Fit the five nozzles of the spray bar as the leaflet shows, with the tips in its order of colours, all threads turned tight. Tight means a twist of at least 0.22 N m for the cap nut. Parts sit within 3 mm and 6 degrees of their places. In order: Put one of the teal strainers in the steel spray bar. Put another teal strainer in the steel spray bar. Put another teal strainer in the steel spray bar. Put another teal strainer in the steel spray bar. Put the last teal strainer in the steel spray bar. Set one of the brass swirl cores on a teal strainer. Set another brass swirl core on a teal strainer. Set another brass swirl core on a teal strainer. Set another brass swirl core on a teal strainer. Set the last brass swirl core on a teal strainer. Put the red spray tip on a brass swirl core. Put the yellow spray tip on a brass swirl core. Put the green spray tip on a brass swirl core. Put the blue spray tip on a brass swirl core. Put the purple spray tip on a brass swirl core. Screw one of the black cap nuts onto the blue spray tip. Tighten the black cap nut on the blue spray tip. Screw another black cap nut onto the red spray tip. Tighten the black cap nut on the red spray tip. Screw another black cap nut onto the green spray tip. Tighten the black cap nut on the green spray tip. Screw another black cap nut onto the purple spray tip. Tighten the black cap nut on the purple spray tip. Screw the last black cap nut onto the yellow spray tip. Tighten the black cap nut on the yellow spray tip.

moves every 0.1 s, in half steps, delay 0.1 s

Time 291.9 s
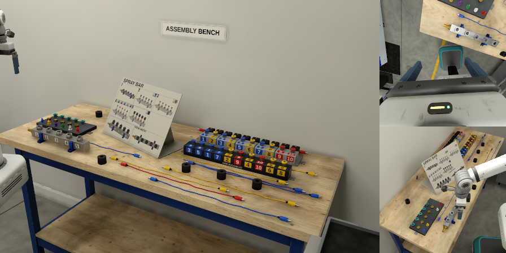C522 R298597648500600501599500489110e315516559

hold
B502500495
B507500483
B513500463
R504502504 B519499442
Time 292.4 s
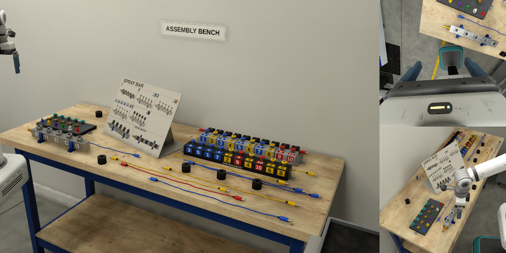C522 R299597649500600501599500489110e315516560

B523499423
B526498410
R502500502 B527497403
R502500500 B526496402
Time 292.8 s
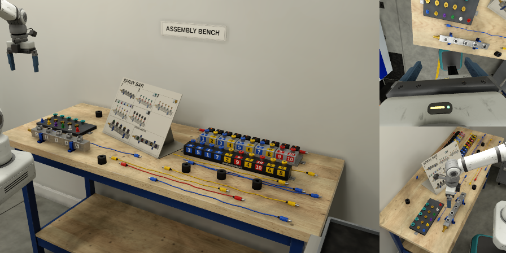C522 R320597660500600501597500474110e321516568

B523496410
B517495425
R496498498 B512493448
B505490472
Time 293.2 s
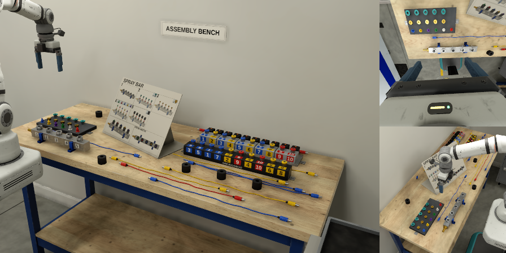C522 R345597667500600501590500456110e329516577

R498500498
R494498498
R496498498
hold
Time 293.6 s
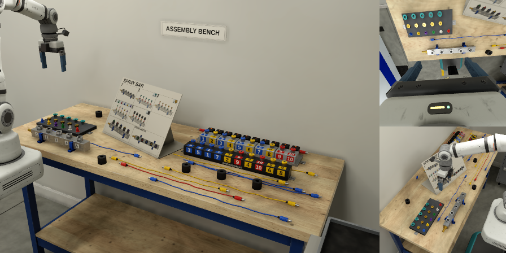C522 R347597667500600501589500454110e330516578

hold
hold
R504516506500500500460 B500500500
R510536518498500500460
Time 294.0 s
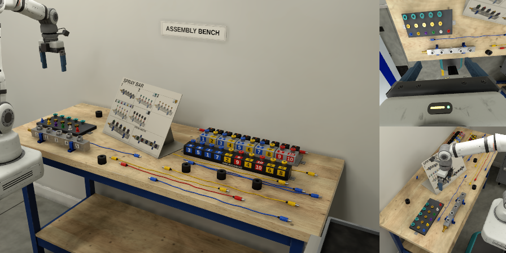C522 R347597667500600501589500454110e330516578

R517568534498500500460
R521588548500500500460
R523602552500500500460
R525604554500502500460
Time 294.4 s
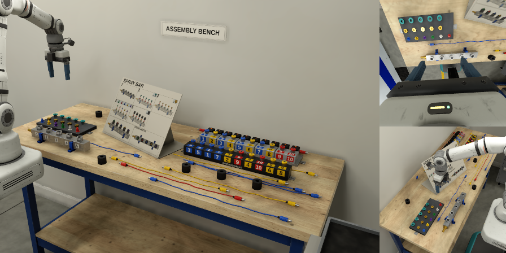C522 R350609673500600500589500454089e332518587

R525604552502502500460
R527604551502500500463
R525604552
R525606554
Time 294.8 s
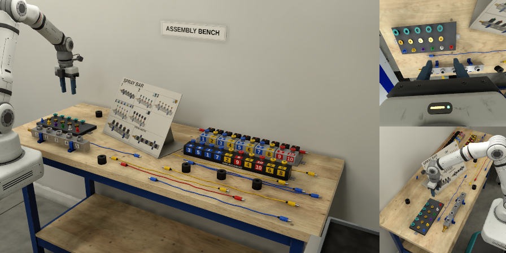C522 R356630683500600500588500453053e337525604

R525606554
R525604550
R523598548
R521590544
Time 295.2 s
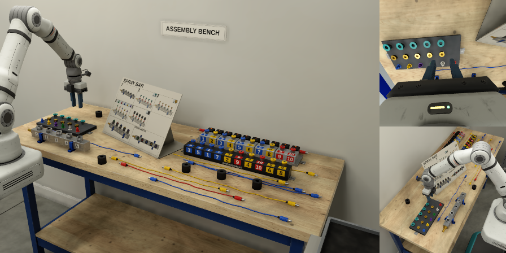C522 R362654694500600500589500453034e342536621

R515568532502502500500
R510544520
R504520508
hold
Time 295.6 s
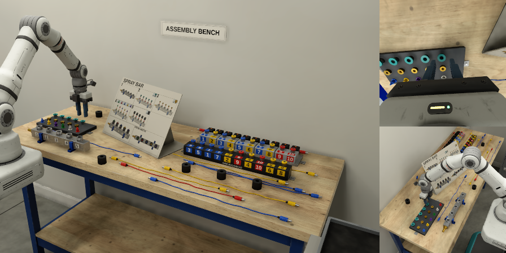C522 R365666700500600500588500453034e346546631

hold
hold
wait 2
R496514500
R494528500
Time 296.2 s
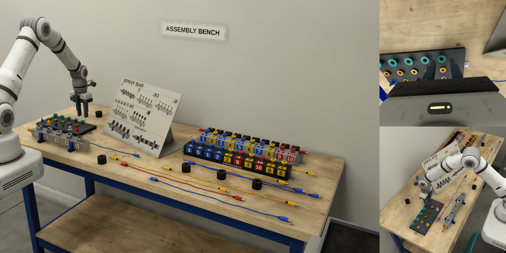C522 R365667700500600500588500453034e346547632

R494534498
R498526500
R500516500
R500510500
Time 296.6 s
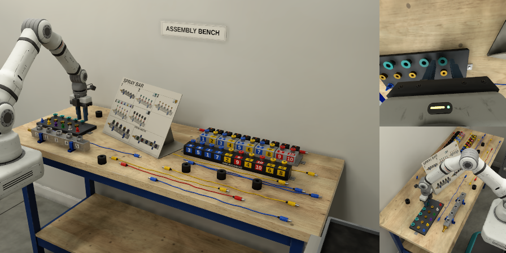C522 R364672700500600500588500453034e346550634

hold
hold
R500500500500500500484
R500500500
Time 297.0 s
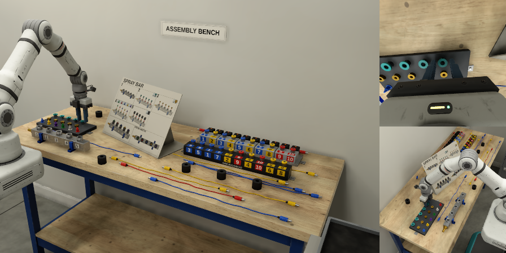C522 R364674700500600500588500453034e347550635

hold
hold
hold
hold
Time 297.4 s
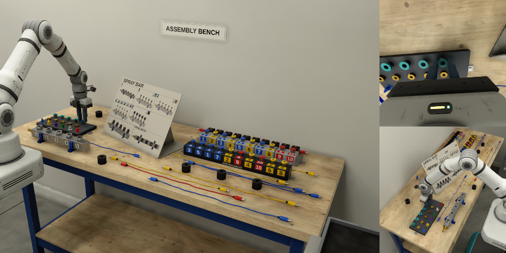C522 R364674700500600500588500453024e347550635

R500496500500500500493
R500484500500500500504
R500472498
R504468486
R507472468
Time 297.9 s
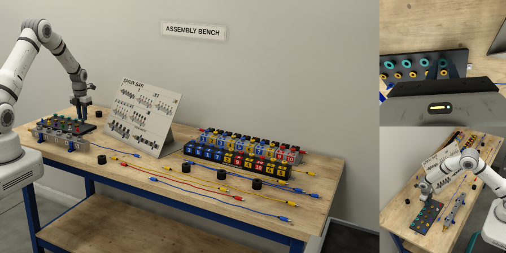C522 R364670700500600500588500453024e346549634

R515476438
R520476412
R526476395
R526476391
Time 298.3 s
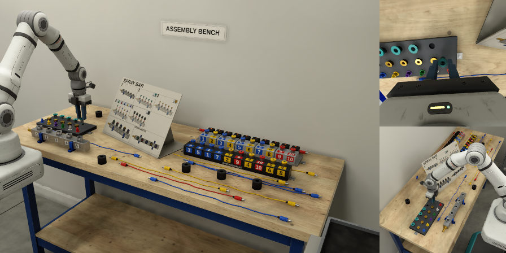C522 R367665687500600501588501453024e347541626

R526478391
R526478391
R526478391
R526480393
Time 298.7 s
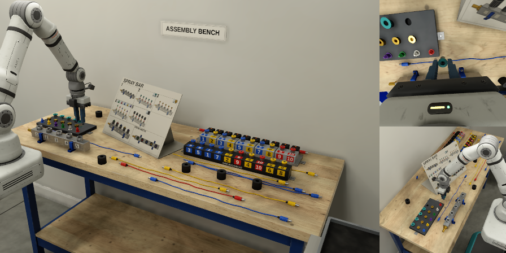C522 R372661665500600501588501453024e348531612

R526480393
R526482393
R526484397
R522488408
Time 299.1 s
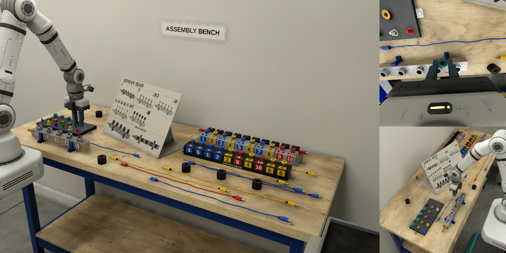C522 R376657644500600501588501453024e348524598

R517492432
R511496458
R506500482
hold
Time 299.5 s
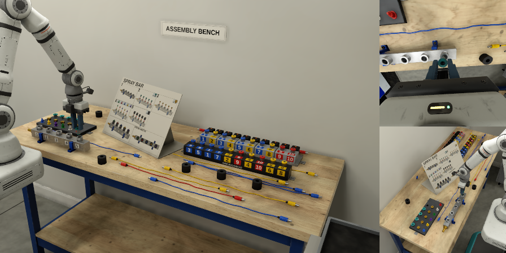C522 R379656631500600500588500453024e347520588

R500500500
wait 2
R502500498
R504502498
R504506498
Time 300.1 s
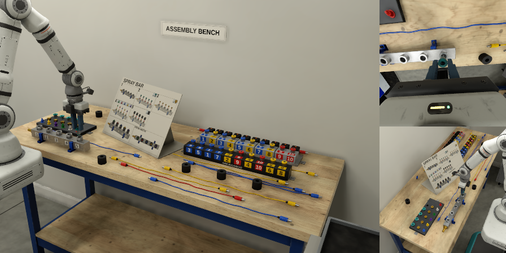C522 R379656631500600500588500453024e347520588

R502510500
R502512500
R500514500
R500518500
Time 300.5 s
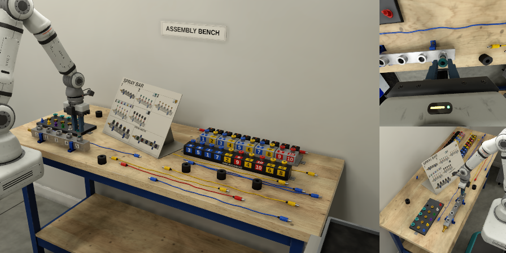C522 R380658631500600500588500453024e349521589

R500522500
R500526498
R500524498
R500518500
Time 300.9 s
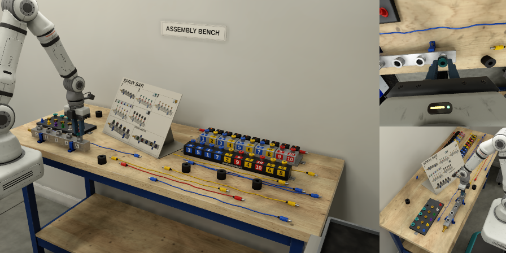C522 R380663630500600500588500453024e351523593

R500510500500500500511
hold
hold
hold
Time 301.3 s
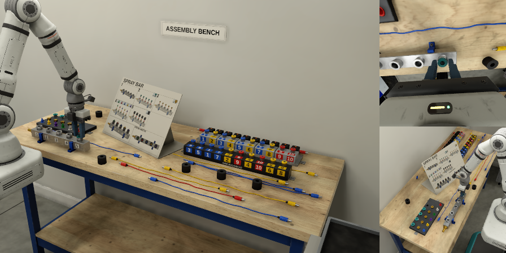C522 R380664630500600500588500453033e353524595

R500498500
R498488502
R496480508
R487484532
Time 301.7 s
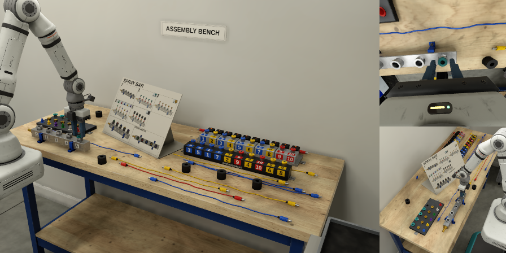C522 R380664631500600500588500453035e352524594

R477496560
R468504591
R462508603
R458510607
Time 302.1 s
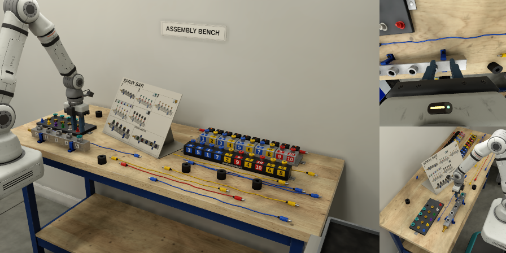C522 R375662644500600500588500453035e350525598

R456510609
R458510611
R458512611
R458512609
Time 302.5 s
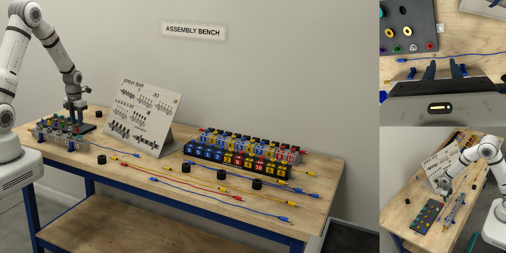C522 R367664666500600500588500453035e347531611

R458512609
R458514609
R458514609
R460516603
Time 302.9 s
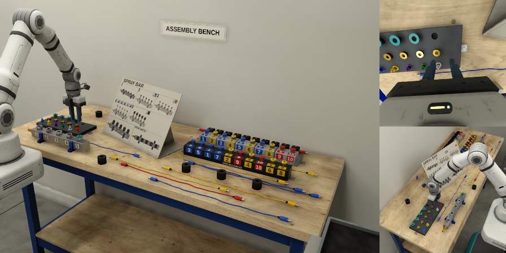C522 R359667688500600500588500453035e344539624

R466514593
R475514568
R483510544
R492504518
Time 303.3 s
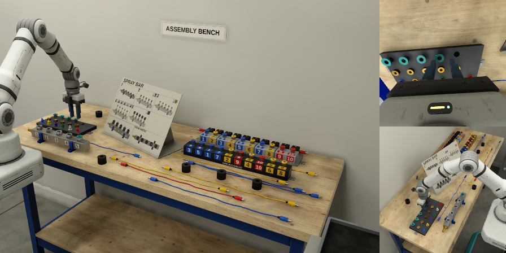C522 R353670705500600500588500453035e341549635

hold
hold
R500500500
hold
R500506500
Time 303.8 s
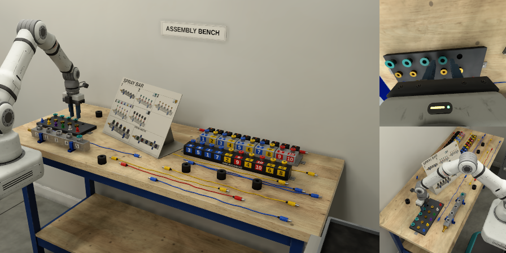C522 R353671706500600500588500453035e340551637

R500514500
R500518500
R500514500
R500508500
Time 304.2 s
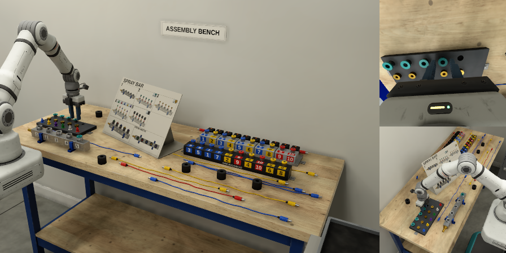C522 R353673706500600500588500453035e341552638

hold
hold
R500498500500502498484
hold
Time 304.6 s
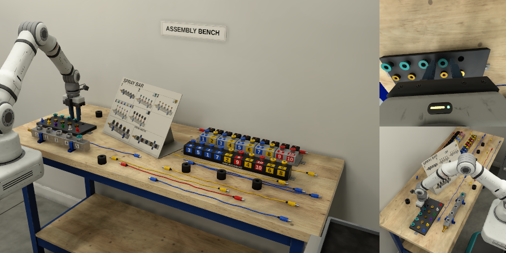C522 R353674706500600500588500453035e341553638

R500500500500500500500
hold
hold
hold
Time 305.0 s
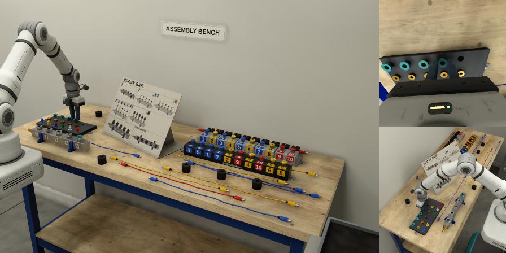C522 R353674706500600500588500452024e341552638

R500498498500500500493
R500486498500500500504
R500472498
R502466488
R505470472
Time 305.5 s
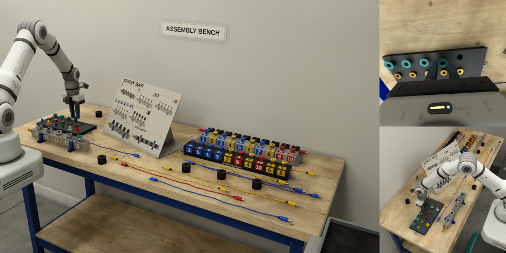C522 R353670706500600500588500452024e340551637

R513472442
R518472416
R522474398
R522476394
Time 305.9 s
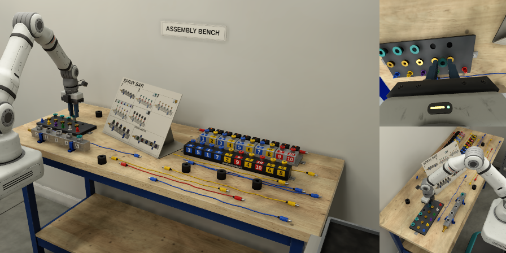C522 R355665693500600501588500452024e341543629

R522478394
R522478394
R524478392
R522480392
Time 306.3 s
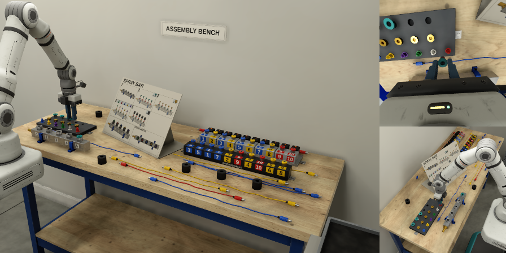C522 R359660672500600501588500452024e342532615

R522482392
R522484394
R522488400
R520492410
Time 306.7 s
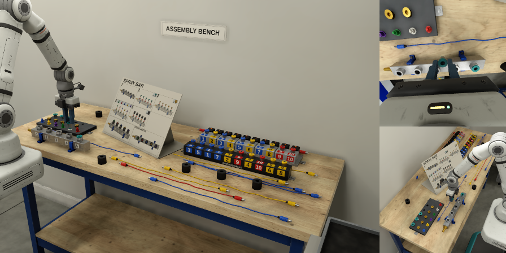C522 R363657651500600501588500452024e342524600

R513498434
R507502458
R504502482
hold
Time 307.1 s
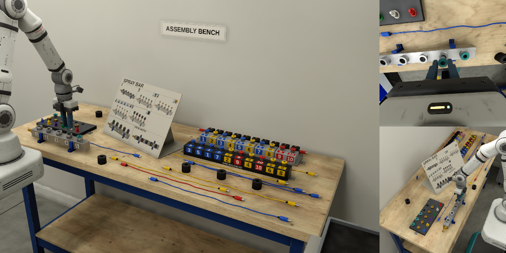C522 R365657638500600500588500452024e342521592

hold
R500500500
hold
R500502500
R500506502
R500510502
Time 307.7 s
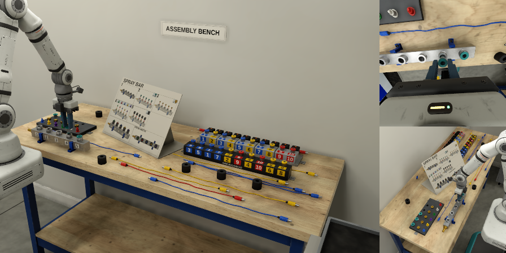C522 R366657638500600500588500452024e342521592

R500512502
R500514500
R500520500
R500524500
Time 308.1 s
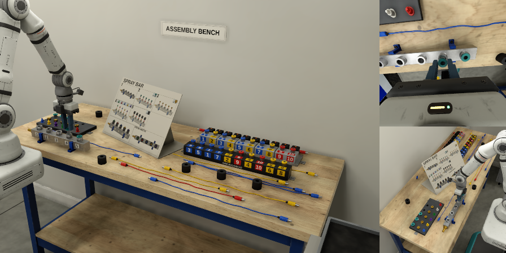C522 R366659638500600500588500452024e343521594

R500526500
R500520500
R500512500
R500506500500500500511
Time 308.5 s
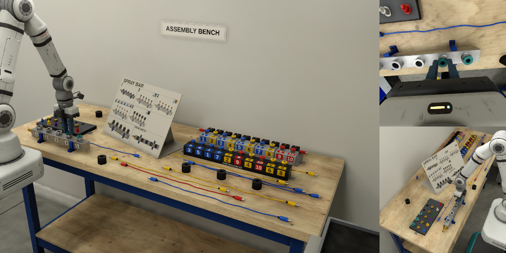C522 R366664638500600500588500452024e345523598

hold
hold
hold
hold
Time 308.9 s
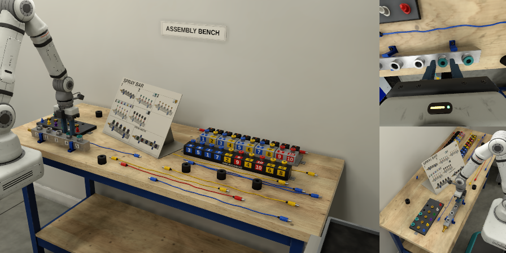C522 R366665638500600500588500452035e346524599

hold
R500494500
R500484502
R494480516
R485488544
R473500573
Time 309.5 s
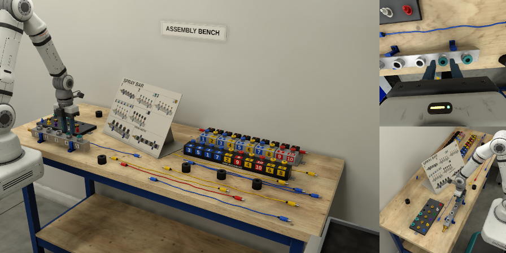C522 R365662639500600500588500452035e345523597

R468506595
R464508605
R462510609
R462512609
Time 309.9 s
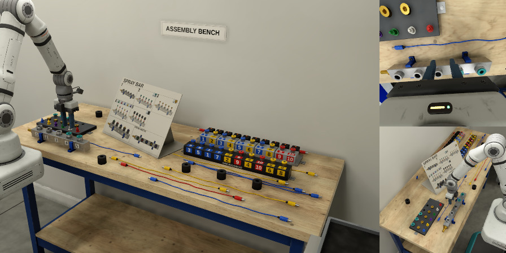C522 R360663657500600500588500452035e343527607

R462510607
R464510607
R464512607
R464514609
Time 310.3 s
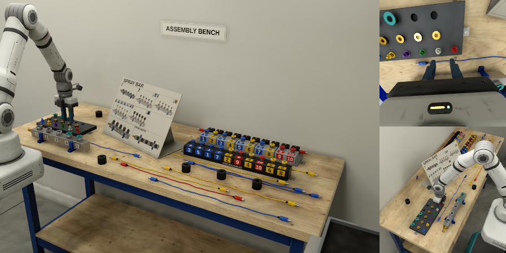C522 R353665678500600500588500452035e340535620

R462514607
R464514603
R466514597
R474514579
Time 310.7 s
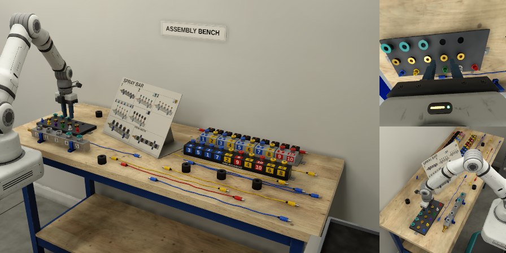C522 R346668700500600499588500452035e337545633

R481512554
R491508528
hold
R500500502
